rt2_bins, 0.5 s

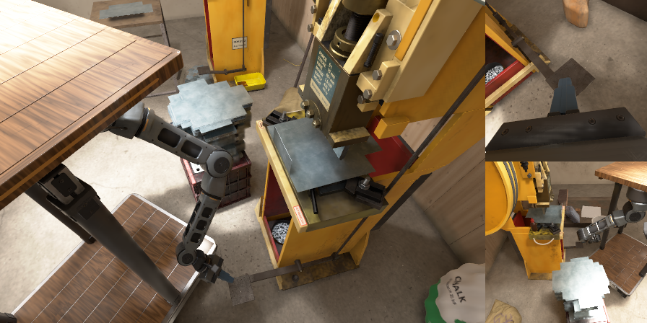R 240 -436 247, 15 -72 -68, -98 -19 -1, 0. Camera 30 -631 1373, 53 32 -79, 51 -86 -1

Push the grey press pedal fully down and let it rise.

0 132 96 93 126 128 128 254
